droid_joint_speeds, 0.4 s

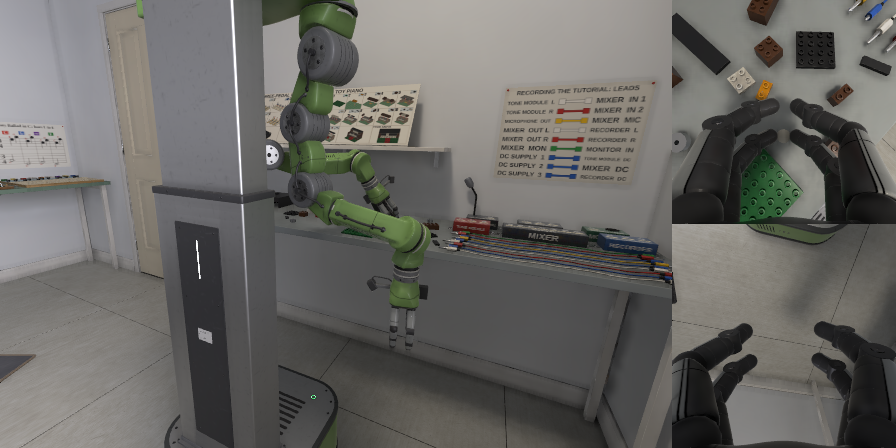R joints 101 -27 21 87 150 98 37, 36 -435 660, 0 0 -100, 98 22 0, 60, tips 18 -38 147, 18 38 147, -18 38 147, -18 -38 147. L joints -50 3 52 38 159 68 -104, 484 -270 847, 40 -41 -82, -72 -69 0, 9, tips 18 13 147, 18 -13 147, -18 -14 147, -18 14 147. Torso joints 726. Base. Camera -652 -575 1107, 88 41 -24, 43 -90 2

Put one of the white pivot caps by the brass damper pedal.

[0.00, 0.00, 0.00, 0.00, 0.00, 0.00, 0.00, 0.52, 0.000, 0.000, 0.000, 0.000, 0.000, 0.000, 0.000, 0.000, 0.000, 0.000, 0.000, 0.000, 0.08, -0.27, 0.16, 0.18, -0.12, 0.11, 0.11, 0.92, 0.000, 0.000, 0.000, 0.000, 0.000, 0.000, 0.000, 0.003, -0.002, 0.000, -0.003, -0.002, 0.000, 0.000, 0.000, 0.000]
